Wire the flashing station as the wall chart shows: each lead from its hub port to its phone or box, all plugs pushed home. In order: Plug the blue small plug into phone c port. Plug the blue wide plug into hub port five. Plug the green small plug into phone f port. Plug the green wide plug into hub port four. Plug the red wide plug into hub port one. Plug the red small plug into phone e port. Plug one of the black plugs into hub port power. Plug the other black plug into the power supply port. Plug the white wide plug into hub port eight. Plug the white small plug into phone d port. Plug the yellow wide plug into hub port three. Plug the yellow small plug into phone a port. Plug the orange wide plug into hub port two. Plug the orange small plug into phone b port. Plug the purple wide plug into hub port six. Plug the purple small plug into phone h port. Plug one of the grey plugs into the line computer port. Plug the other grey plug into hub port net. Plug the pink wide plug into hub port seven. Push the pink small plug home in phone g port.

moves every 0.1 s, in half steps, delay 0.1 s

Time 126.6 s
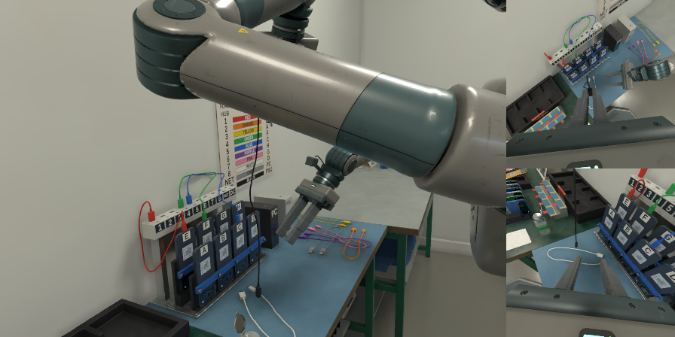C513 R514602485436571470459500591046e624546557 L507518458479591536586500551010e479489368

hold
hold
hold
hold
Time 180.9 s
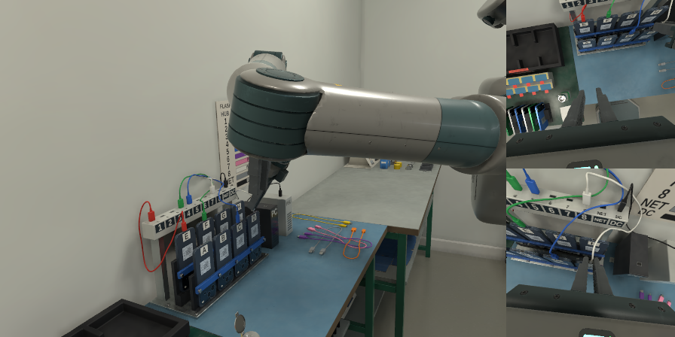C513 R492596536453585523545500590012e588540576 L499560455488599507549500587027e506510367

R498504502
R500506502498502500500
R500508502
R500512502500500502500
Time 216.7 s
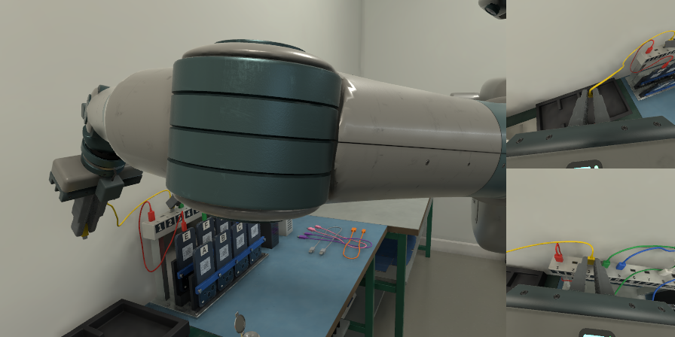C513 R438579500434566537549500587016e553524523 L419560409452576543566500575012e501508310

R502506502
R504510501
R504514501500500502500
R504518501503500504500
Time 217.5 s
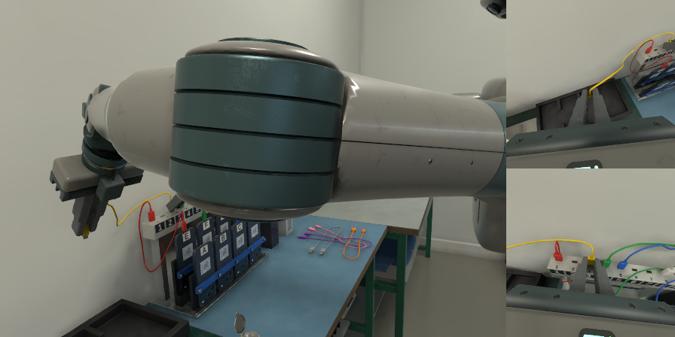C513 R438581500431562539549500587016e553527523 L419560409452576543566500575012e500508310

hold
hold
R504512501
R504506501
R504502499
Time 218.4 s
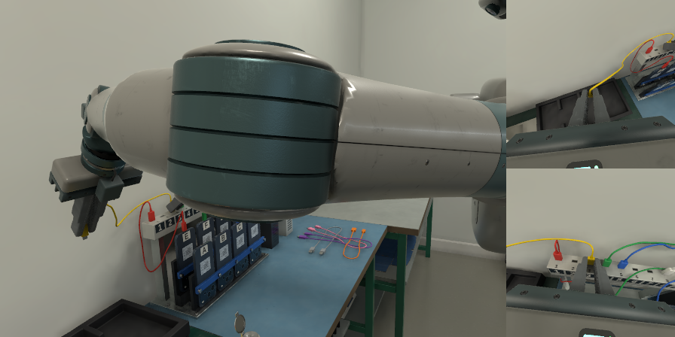C513 R438581500431562539549500587016e553527523 L419560409452576543566500575012e501509310

hold
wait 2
R504496499500500500511
hold
R502498502
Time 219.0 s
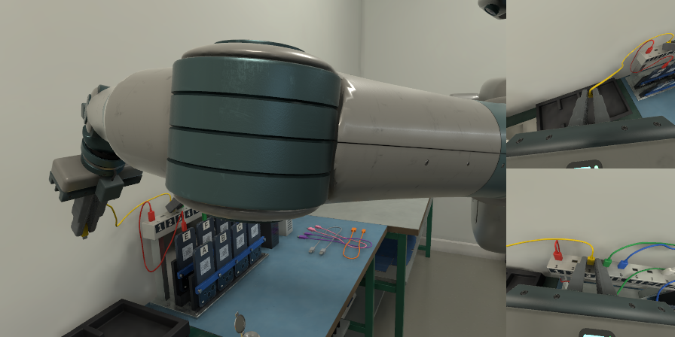C513 R438581500432562539549500587027e553527523 L419560409452576543566500575012e501508310

R502500502
R502500502
R510492496
R517482493
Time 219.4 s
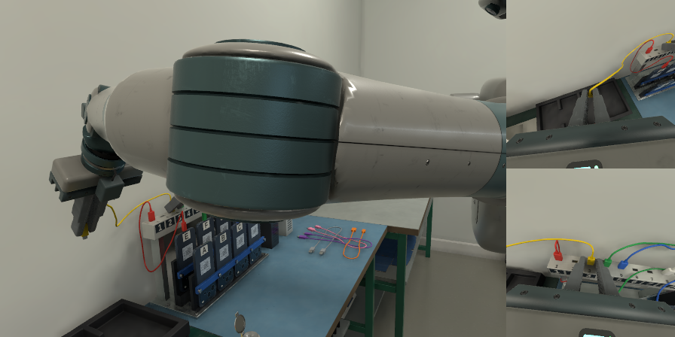C513 R438581500432562539549500587027e553526523 L419560409452576543566500575012e501508310

R528466487
R540450482
R550434480498500498500 L506498501
R559426487495500495500 L509498505
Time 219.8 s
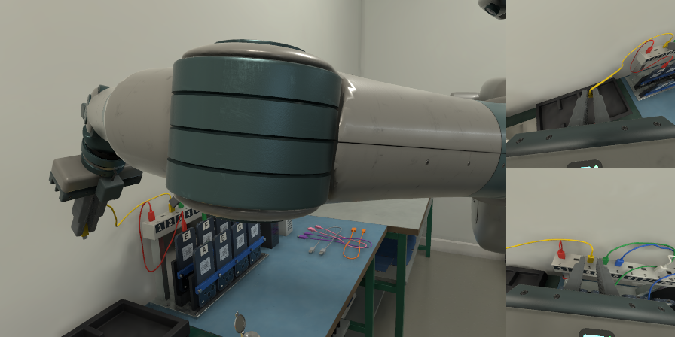C513 R442575498431562539549500587027e554523525 L419560409452576543566500575012e501508310

R579430500492500489500 L520502523498498498500
R601444515489500481500 L533506545
R630464526485500472500e556466570 L554512577497496496500
R649480535481500467500 L570518598495494497500e466478570
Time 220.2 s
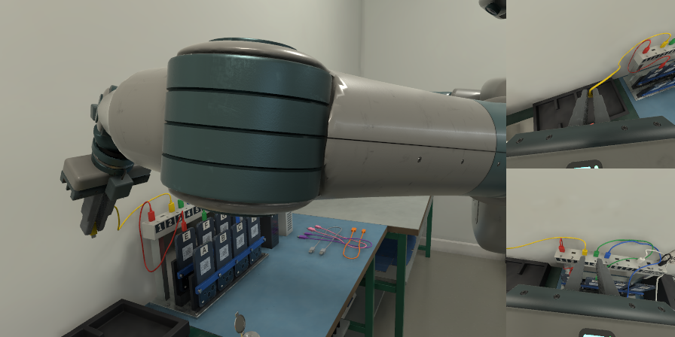C513 R456564498436568536549500587027e560514532 L423562414452577542565500576012e500508312

R662490537480500463500 L581522615495492495500e461472587
R666492539478502461500 L586522620495492495500e459472602
R668494537478502461500 L588522622495492495500e460476609
R669494534478500461500 L588524622497492494500e463480623
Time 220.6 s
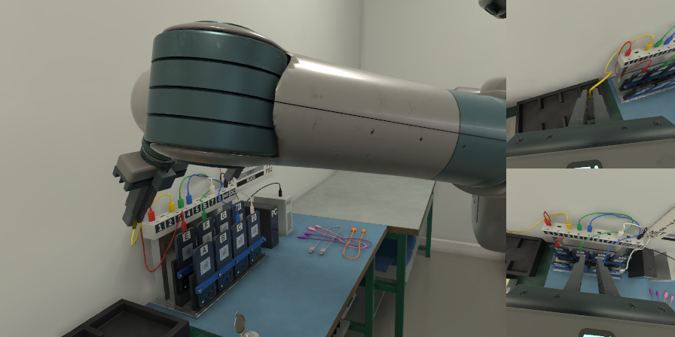C513 R487562505454585525549501587027e576509550 L438566436453580536561500579012e492502330

R669492534480500461500 L588524622497492494500e467482629
R669490534480500461500 L588524624497492492500e471486640
R663490533480500463500 L588524624497492492500e478488643
R651490531480500465500 L586524620497492494500
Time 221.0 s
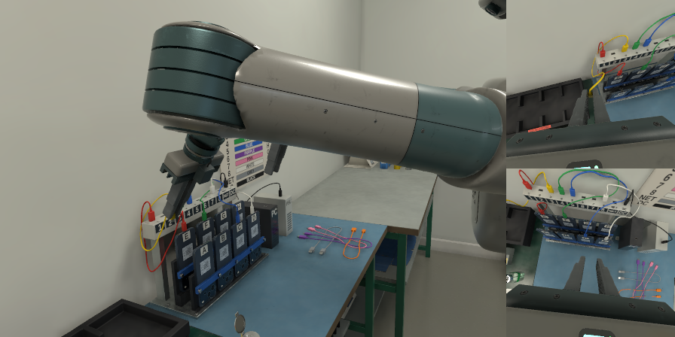C513 R512561510471594516549500587027e588508559 L450570455454582533558500582012e488500346

R619494524483500470500 L576530608497494496500
R585494515488500478500 L562540587497496496500
R548496507 L538552559
L517564534500498498500
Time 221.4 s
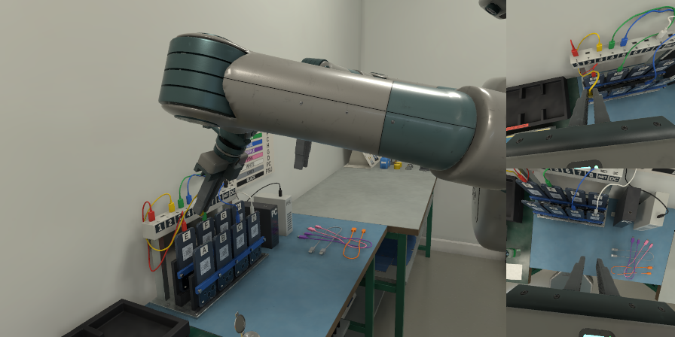C513 R531560515486599507549501587027e601508567 L463576473455584529554500584012e486499369

L502570516
L497568507
L496554503
L498536502
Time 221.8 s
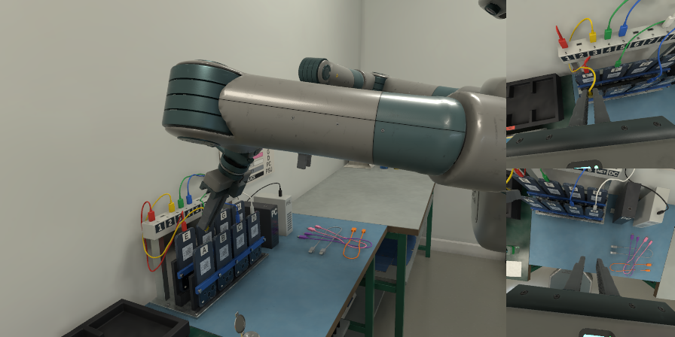C513 R532560515488599507549500587027e602508567 L463589477455585529554500584012e484508376

L500518500
hold
hold
hold
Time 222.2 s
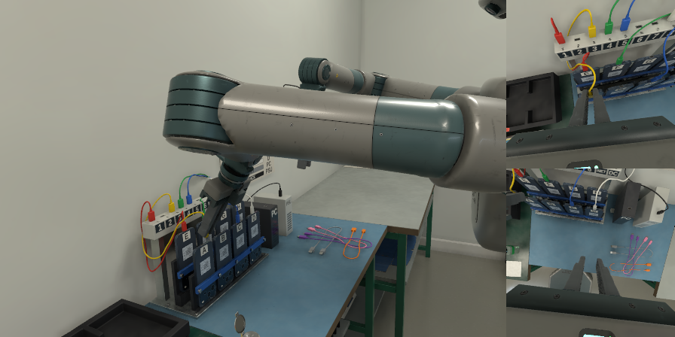C513 R533560515488599507549500587027e602508567 L463592477455585529554500584012e484509377

hold
hold
R502500498 L500498498
R501500496 L499500496
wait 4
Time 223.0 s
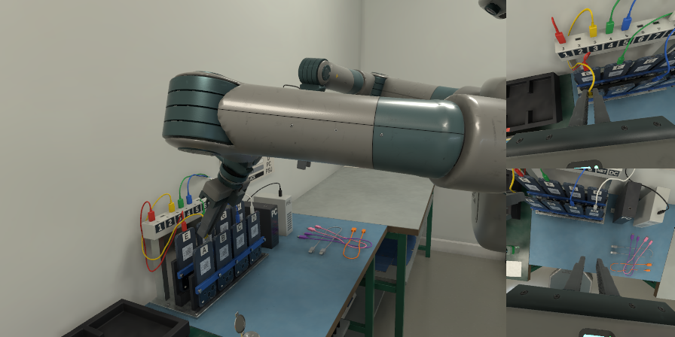C513 R532560515488599507549500587027e602508567 L463592477455585529554500584012e484510376

hold
L496502501500498500500
L492508503e502500512
L489512506e500508514
L489514506e500510512
L491512505
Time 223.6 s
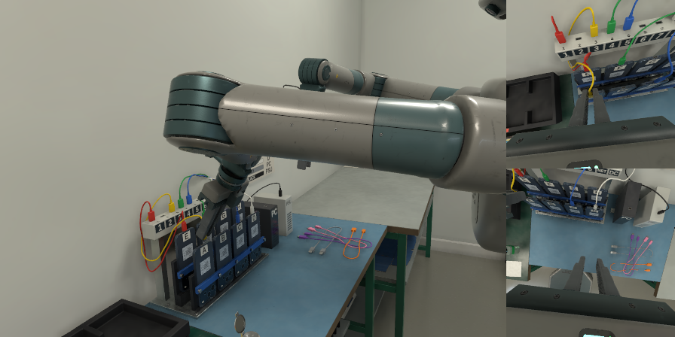C513 R532560515488599507549500587027e602508567 L461594478455585528553500585012e484510378

L495510505
L494506503
L496504503
L498506500
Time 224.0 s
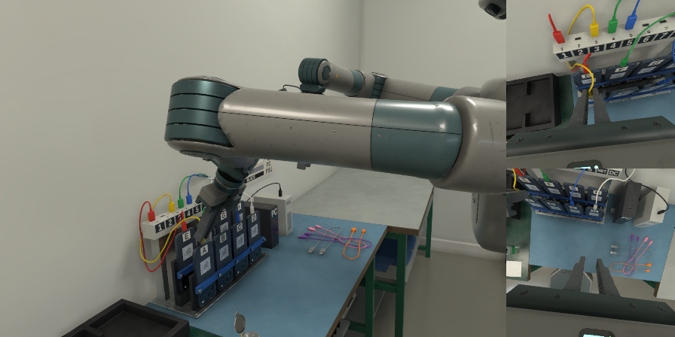C513 R532560515488599507549500587027e602508567 L460596479455585528553500585012e484511379

L500508500
L500512500502500502500
L500514498503500504500
L502518498503500506500
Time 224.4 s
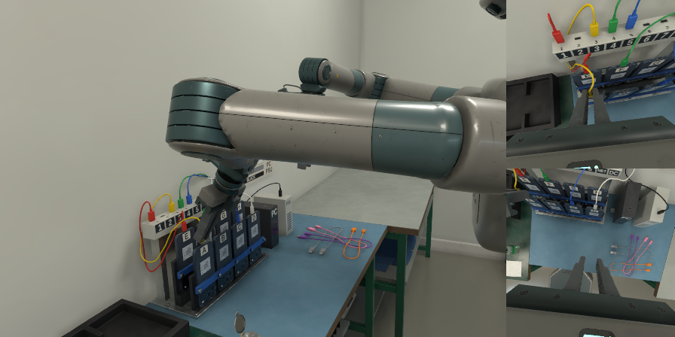C513 R533560514488599507549500587027e602508567 L459596479455584529553500585012e484512379

L502520498503500506500
L502522498503500506500
L502524498
L502518498
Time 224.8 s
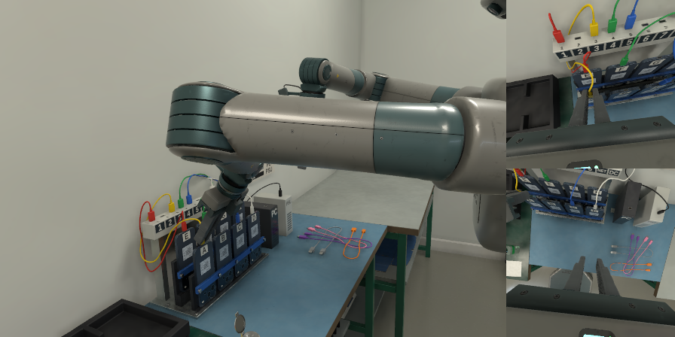C513 R533560514488599507549500587027e601508567 L460598479451582531553500585012e483514378

hold
hold
L502512498
L502506498
L502502498
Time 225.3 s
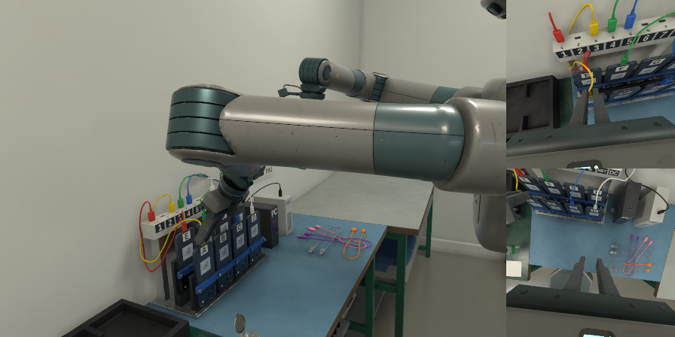C513 R533560514488599507549500587027e601508567 L460598478450581531553500585012e483514378

L502498498
L502496498500500500500
L502494500
hold
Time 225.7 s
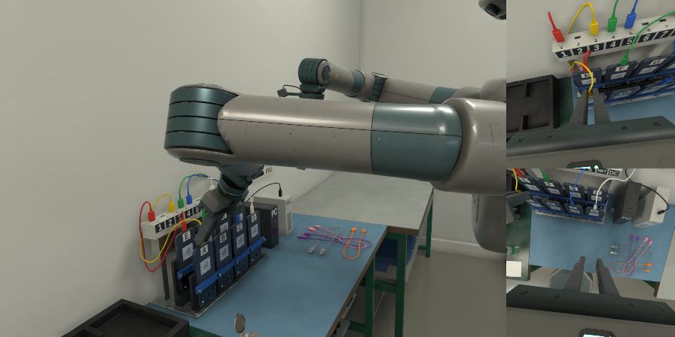C513 R532560515488599507549500587027e601508567 L460598479451582531553500585012e483514378

hold
hold
L502496500500500500511
hold
hold
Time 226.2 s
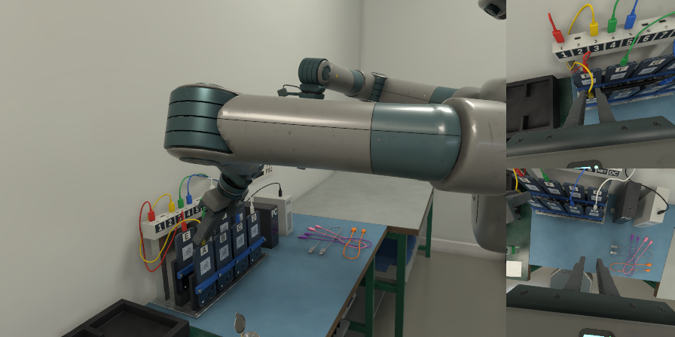C513 R532560515488599507549500587027e602508567 L460597479451582531553500585023e483513378

L505494495
L509484493
L518464487
L526444482
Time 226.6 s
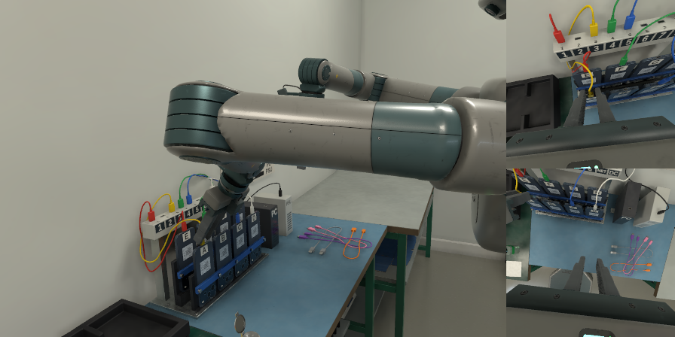C513 R532560515488599507549500587027e602508567 L460596478451582530553500585023e483513378

L531422479
L537408476
L550400468497500494500
L566400457492498485500e518424475
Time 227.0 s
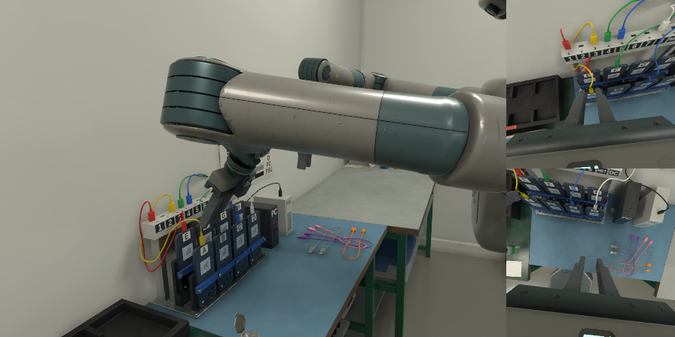C513 R532560515488599507549500587027e602508567 L467580474451582531553500585023e485503372

L587410438482496473500e520422475
L608422424476496461500e523426476
L619434417471494454500
L617444419470494452500
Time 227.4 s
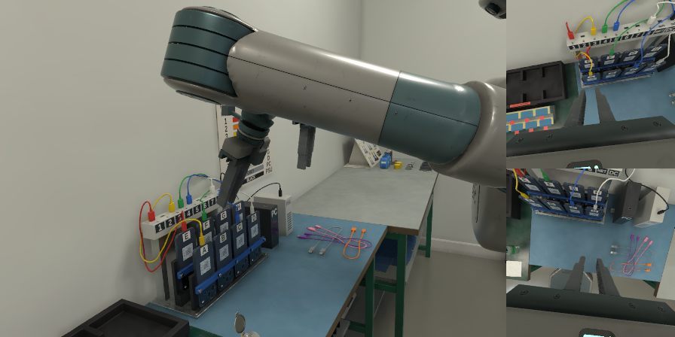C513 R532560515488599507549500587027e602508567 L484566462467593519551500586023e489489367

L595456435475496457500
L570468453481498469500
L538482472489498481500
hold
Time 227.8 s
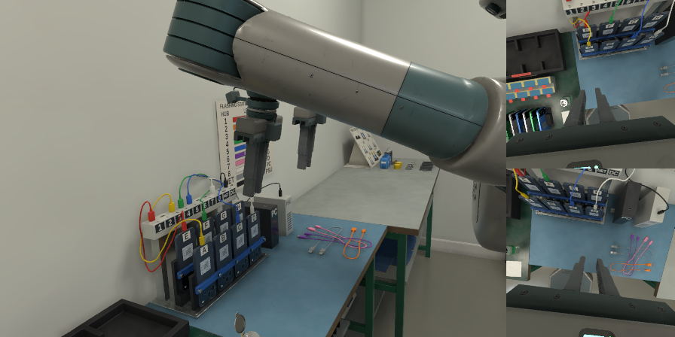C513 R532560515488599507549500587027e602508567 L496560454485599508550500587023e490486365

L507496495
hold
hold
hold
B500498500
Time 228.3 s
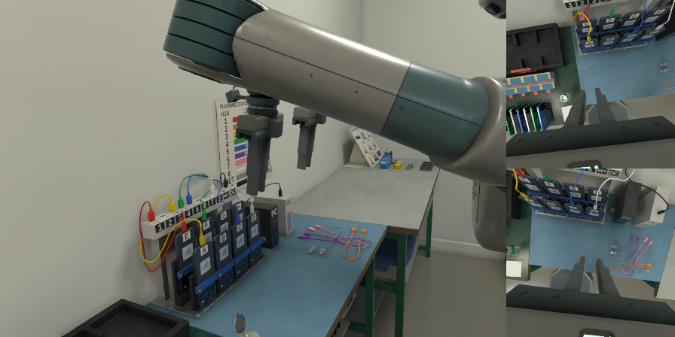C513 R532560515488599507549500587027e601508567 L497560453488599507549500587023e490486365

B498492500
B496484500
L507498503 B495475500
B494467500
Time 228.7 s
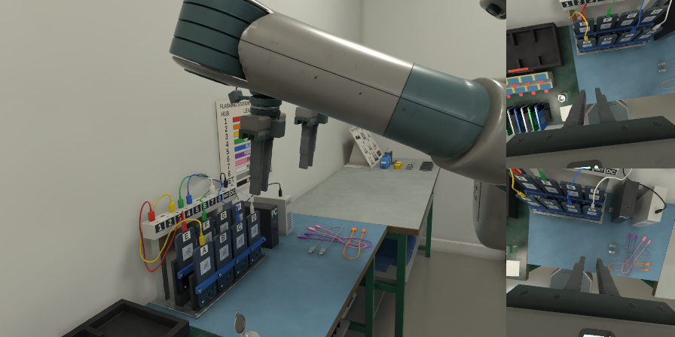C513 R535560517488599507549499587027e604508570 L500560456488599507549500587023e493486368

B492459500
B490453499
B489447499
B488442500
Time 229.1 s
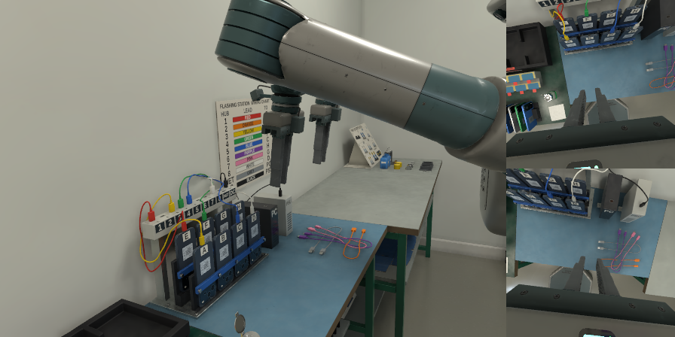C513 R550560535488599507549500587027e620508588 L515560474488599507549500587023e508486386

B487438500
B486435499
B486433499
B486432499
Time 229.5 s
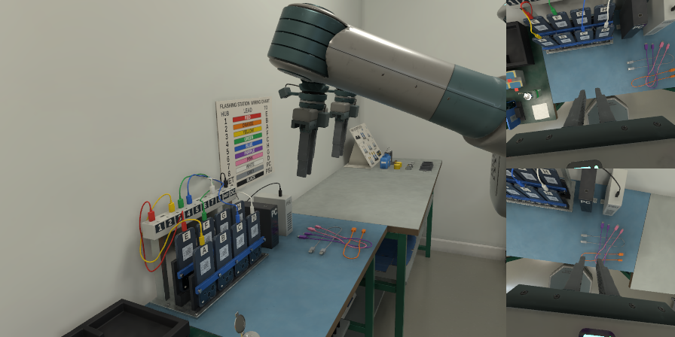C513 R567560554488599507549500587027e634508604 L532560493488599507549500587023e522486402

B486433499
B486434500
B487437500
B488441499
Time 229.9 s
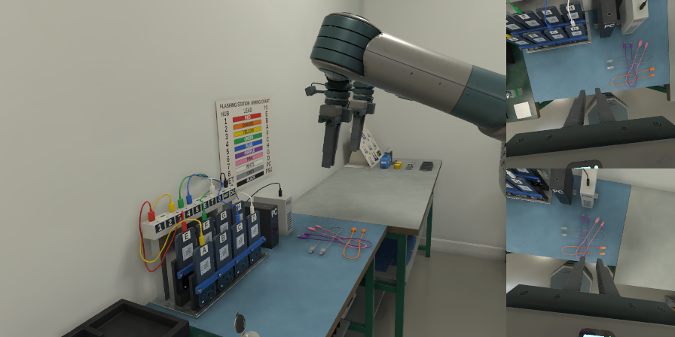C513 R590560580488599507549500587027e659508632 L554560519488599507549500587023e546486431

B489445499
B490450500
B491457500
B492465500
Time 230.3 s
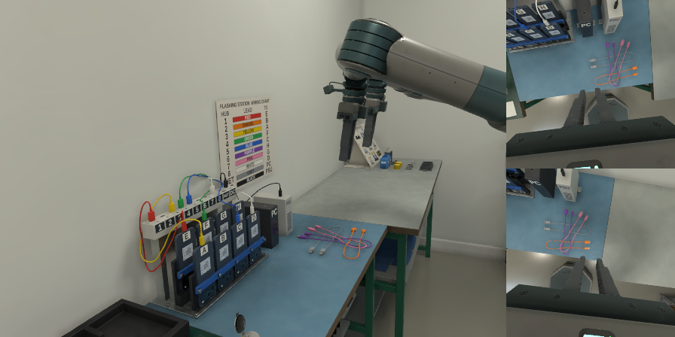C513 R605560598488599507550500587027e674508650 L569560536487599506549501587023e561486448

B494472500
B496480500
B498489500
hold
